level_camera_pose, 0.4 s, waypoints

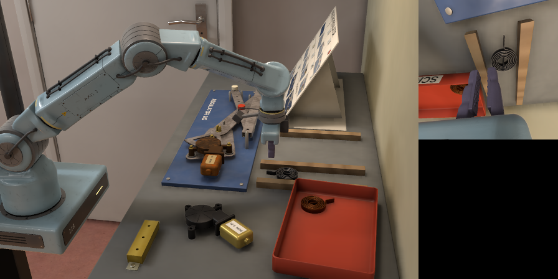R 139 643 1184, 1 100 -1, 18 0 98, 12. Base. Camera 727, -2 46 89, 100 4 0
R535661546501600499518500598012 B500500500

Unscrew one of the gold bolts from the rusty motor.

R513661572500600500563500578012
